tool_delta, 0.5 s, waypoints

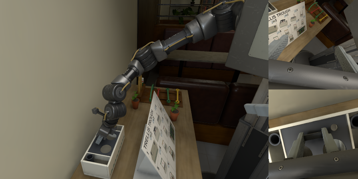R -170 586 549, -43 90 10, 21 0 98, 39. L 307 178 280, -11 54 83, 92 -25 29, 110. Camera 695, 0 49 87, 100 0 0

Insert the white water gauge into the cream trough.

R499500498500500500519 L500500500500500500500
